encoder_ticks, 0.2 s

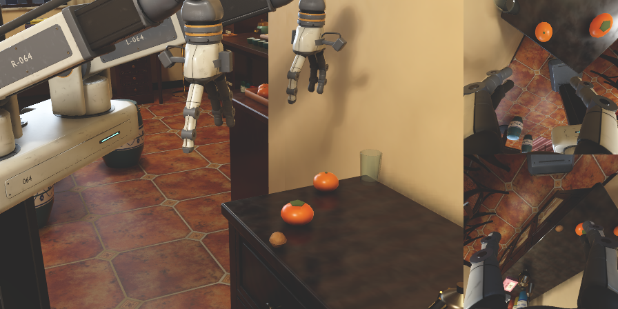R joints -5 112 90 0 -112 -85, 522 -126 247, 0 1 -100, 0 100 1, 126, tips 0 -75 146, 12 74 147, -12 74 147. L joints 10 107 166 -2 -111 66, 585 272 230, -8 3 -100, -24 -97 -1, 93, tips 0 57 146, 12 -53 147, -12 -53 147. Torso joints 665. Camera 903 -950 522, -36 87 -33, 93 37 -2
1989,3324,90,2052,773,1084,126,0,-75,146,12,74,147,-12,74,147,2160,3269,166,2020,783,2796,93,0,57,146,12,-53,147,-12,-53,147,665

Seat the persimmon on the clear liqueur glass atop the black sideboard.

2061,3323,69,2048,773,1012,126,0,-75,146,12,74,147,-12,74,147,2109,3239,170,1997,786,2738,85,0,51,146,12,-49,147,-12,-49,147,665
